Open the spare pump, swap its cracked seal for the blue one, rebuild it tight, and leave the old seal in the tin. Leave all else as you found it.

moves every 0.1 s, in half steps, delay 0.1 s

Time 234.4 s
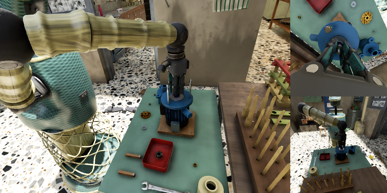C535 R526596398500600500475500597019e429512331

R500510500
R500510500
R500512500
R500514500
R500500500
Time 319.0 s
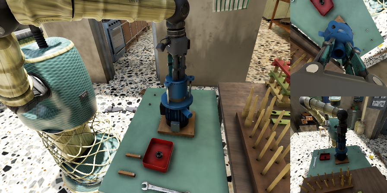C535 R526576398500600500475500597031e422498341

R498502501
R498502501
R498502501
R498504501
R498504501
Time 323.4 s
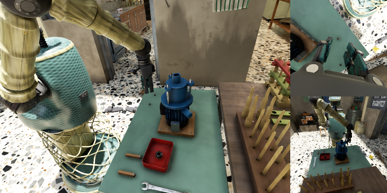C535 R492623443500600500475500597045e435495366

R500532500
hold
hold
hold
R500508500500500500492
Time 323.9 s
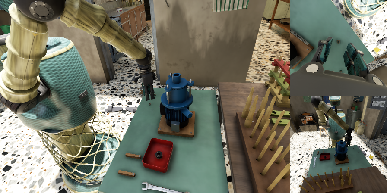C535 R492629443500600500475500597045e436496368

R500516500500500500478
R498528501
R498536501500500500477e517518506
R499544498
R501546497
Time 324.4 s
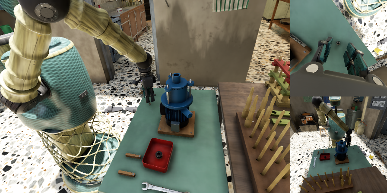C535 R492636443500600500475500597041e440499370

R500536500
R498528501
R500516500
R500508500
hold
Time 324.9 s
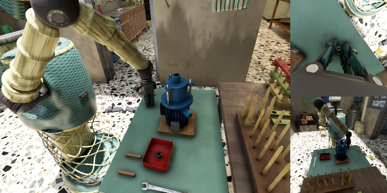C535 R492643443500600500475500597022e443502373

hold
R500502500501500502490
R500500500500500500490
R498500501500500500478
R499498503
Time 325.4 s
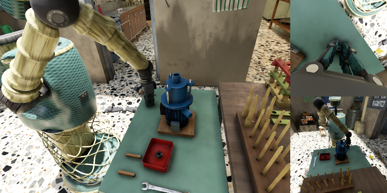C535 R492644443500600500475500597012e443501373

hold
hold
hold
hold
R500474500e490492487
R500446500500496500500e476482474
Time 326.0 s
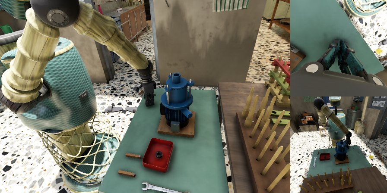C535 R492643443500600500475500597008e442501371

R500414500500476500500e467480457
R500394500500450500500e463488438
R500384500501426502500e467500425
R500380500501410502500e473512423
R502380499500404500500e479518429
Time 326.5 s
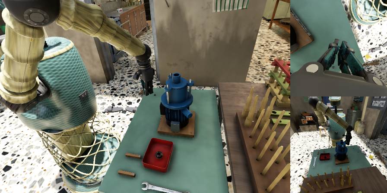C535 R492617443500600500437500578008e433498355

R503380501500402500500e484522438
R503386498498402501500e491524448
R508390493498400501500e496526456
R516402484501402502500e503530460
R524414477501402502500e507536464
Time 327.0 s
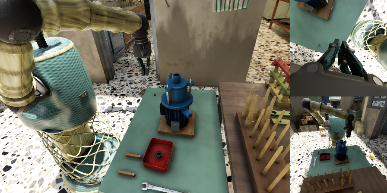C535 R493585442501600500400501497008e430505341

R534430467500404500500e514542467
R542444460500406500500e517548470
R553462447500408500500e522552469
R563480437500410500500e522558469
R569492431500412500500e523560471
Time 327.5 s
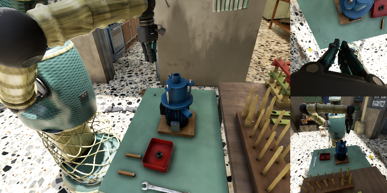C535 R504569431500600500439500421008e434518332

R570500429500416500500e523558476
R566508433499424498500e519550480
R553518447499440498500e515544485
R534528467499460498500e512536489
R516538484499480498500e509526491
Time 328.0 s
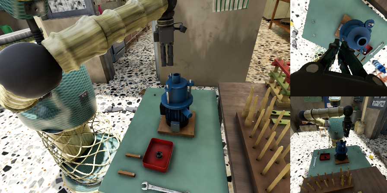C535 R521571414500600501502501400008e439531326

R506534494500492500500e505518493
R502516499e503508498
Re503502501
hold
hold
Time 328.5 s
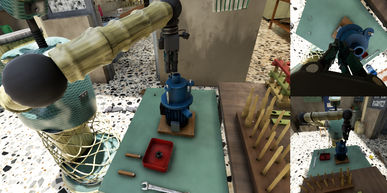C535 R522576412500600500508500400008e440533325

R500504500
R500506500
R501506502
R499508503
R498510501
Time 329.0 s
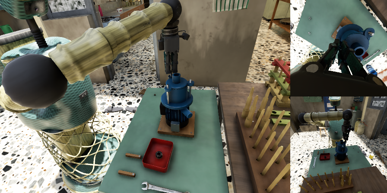C535 R522577412500600501508501400008e440534325

R500510500
R500510500
R500510500
R500510500
R500508500
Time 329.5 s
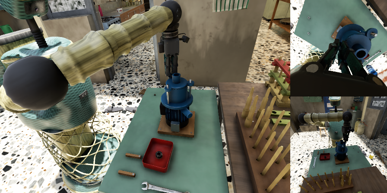C535 R522580412500600500508500400008e440535325

R501508502
R500512500
R500500500
hold
hold
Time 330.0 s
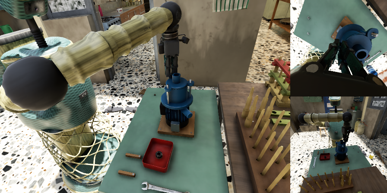C535 R522581412500600500508500400008e440535325

hold
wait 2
R501502502500524500500
R501502502498552501500e493482504
R501502502498578501500
R500502500498596501500e489468509
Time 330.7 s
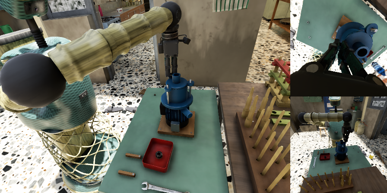C535 R522581412500600500482500402008e438531326

R500502500498604501500
R500502500498606501500e487462514
R499502503498606501500
R499502503498606501500e485460518
R499502503498608501500e486460519
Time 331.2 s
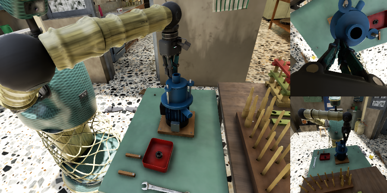C535 R522581412500600501408500460008e435520329

R499502503498608501500e485458522
R499502503498610501500
R499502503498612501500e484452529
R499502503498612501500
R499502503498612501500e483452535
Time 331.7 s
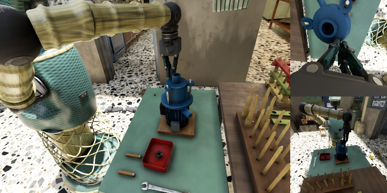C535 R522581412500600501419500559008e430508336

R499502503498610501500
R499502503498610501500e482452542
R499502503498610501500
R499502503498610501500e481452552
R499502503498610501500
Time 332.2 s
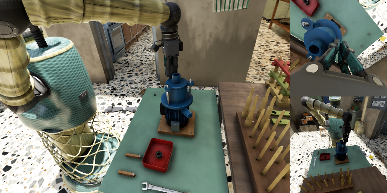C535 R522581412500600500510500600008e424494348

R499502503498612501500e481452561
R499502503498610501500
R499502503500610500500e482456570
R499502503498610501500
R499502503498610501500e484462578
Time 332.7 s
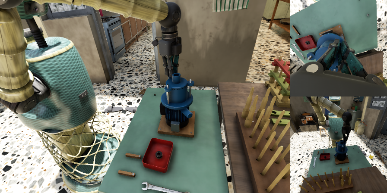C535 R522581413500600500591500541008e419482366

R499502503498610501500
R499502503500608500500e486470586
R501502502498576501500
R501502502498534501500
hold
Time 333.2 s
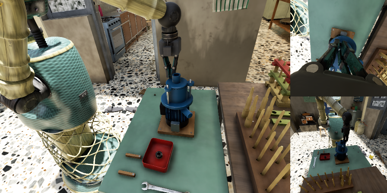C535 R522581413500600500591500458008e416476383

hold
R501502502500492500510
R501502502500482500500
R500500500500466500500
R497498499500446500500e507514450
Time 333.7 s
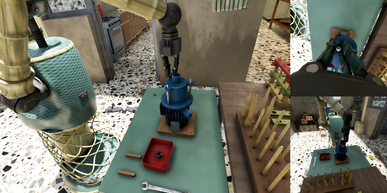C535 R522581413500600500594500465018e416476381

R498500501500422500500
R500502500500402500500e516532422
R501500502500392500500
R502498499502392499500
R500500500503394501500e519544427
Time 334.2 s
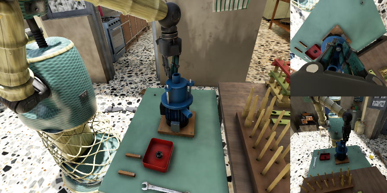C535 R522581413500600499589500546018e420484362

R498500501501392502500e522550428
R500502500500392500500
R500500500500392500500e521550443
R500500500500392500500
R500502500501392502500e521550452
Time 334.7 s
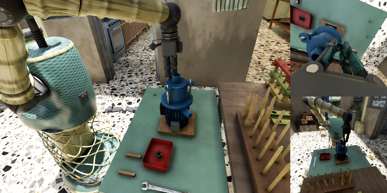C535 R522581413500600500508500600018e426498345

R501500502500392500500
R501500502500392500500e519550460
R498500501500390500500
R500502500501392502500e520550466
R500500500501392502500
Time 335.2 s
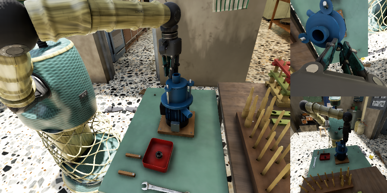C535 R522581412500600500419500558018e431511335

R500500500500392500500e518548474
R499500503502392499500
R498500501501394502500e518546479
R500500500500394500500
R501500502500390500500e515544482
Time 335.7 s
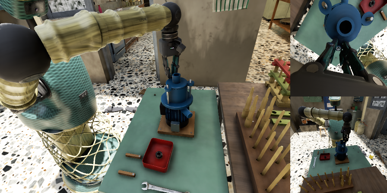C535 R522581412500600500408500462018e436523328

R500500500500392500500
R500502500500392500500e515542487
R499500503500392500500
R499500503501398502482e514536492
R500500500501430502500
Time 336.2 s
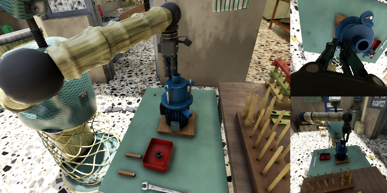C535 R522581412500600500484500401018e440533325

R500500500500470500500
R499500503500514500500
R500500500500548500500e495486503
R498500501500578500500
R498500501500596500500e489468509
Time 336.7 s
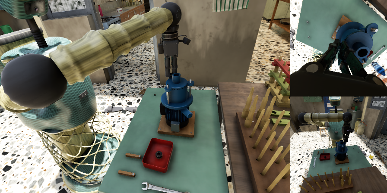C535 R522581412500600500482500402008e439531326

R498500501498604501500e488466511
R498500501498606501500
R499500503498606501500e485460515
R499500503498608501500
R498500501498608501500e486458519
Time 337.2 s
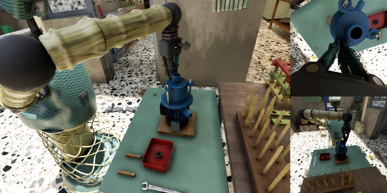C535 R522581412500600500409500459008e435521329

R498500501498610501500
R498500501498610501500e484454525
R499500503498612501500
R499500503498610501500e483454530
R499500503498610501500
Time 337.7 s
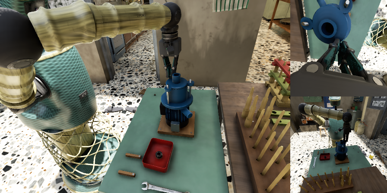C535 R522581412500600500419500558008e430509336

R498500501498612501500e482452538
R498500501498610501500
R499500503498610501500e481450545
R499500503498610501500
R499500503498612501500e482452554
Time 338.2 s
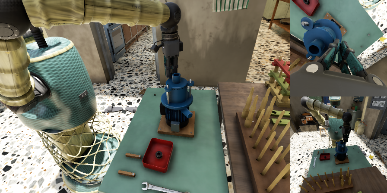C535 R522581412500600500509500600008e425495347

R499500503498612501500
R499500503498610501500e481454564
R499500503498610501500
R499500503500610500500e481456573
R499500503498610501500
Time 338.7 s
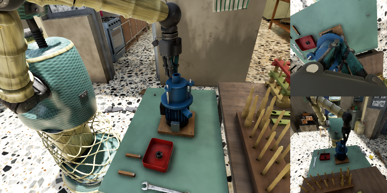C535 R522581412500600500591500541008e419483364

R499500503498610501500e484464582
R499500503498610501500
R500500500498578501500
R501500502497532499500
hold
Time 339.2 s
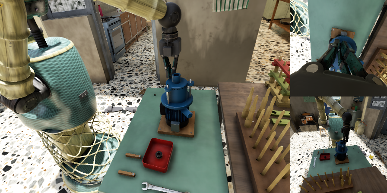C535 R522581413500600500590500457008e416476382

hold
R500500500500492500510
R500500500500482500500e503506477
R498500501500466500500
R500500500500446500500
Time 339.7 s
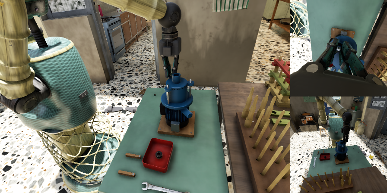C535 R522581413500600500594500465018e417477378

R501500502500422500500e512524436
R501500502502402499500
R499502498501394502500e518540421
R499500498500392500500
R501500502500392500500e520544429
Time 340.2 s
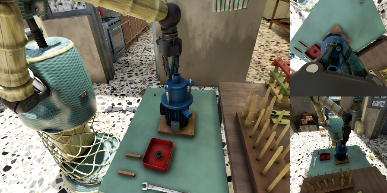C535 R522581413500600500589500546018e421486360

R501500502501394502500
R500500500501392502500e521550440
R500500500502390499500
R500500500502392499500e519550448
R498500501500394500500
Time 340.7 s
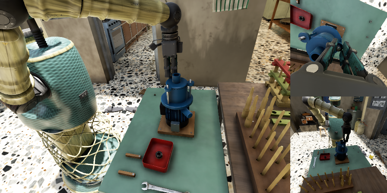C535 R522581412500600500507500600018e426499344

R501502502500392500500e522550458
R501500502500392500500
R500500500500392500500e520552466
R498500501500392500500
R500500500500392500500e518548471
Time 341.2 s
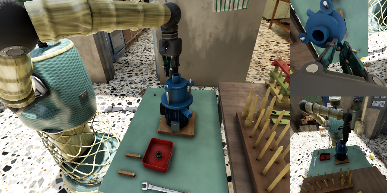C535 R522581413500600500419500559018e431512334

R500500500500390500500
R500502500501392502500e520546478
R498500501501392502500e518548479
R500500500500392500500
R501500502500392500500e516544484
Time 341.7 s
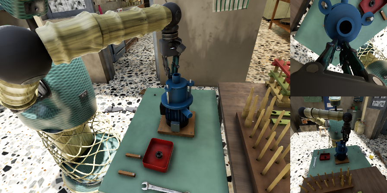C535 R522581412500600500408500462018e436524328

R499498503500392500500
R500502500500392500500e514540488
R500500500500394500500
R499500503500400500482e513536490
R501500502500430500500
